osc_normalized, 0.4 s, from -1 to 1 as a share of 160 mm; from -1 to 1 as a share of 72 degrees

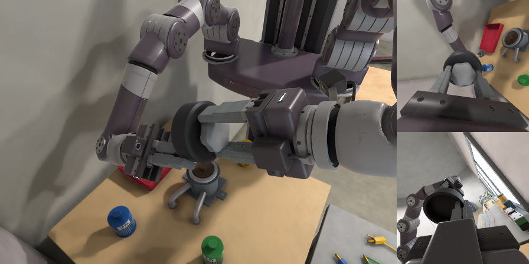R 584 41 340, 1 90 43, 86 21 -46, 7. L 548 78 381, -1 -90 -44, 3 44 -90, 53. Base. Camera 758 195 625, -57 -42 -71, -54 84 -5

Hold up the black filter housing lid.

[0.000, 0.000, 0.002, -0.002, -0.002, 0.002, 0.36, 0.002, 0.000, 0.000, 0.000, 0.000, 0.002, 0.07, 0.000, 0.000, 0.000]
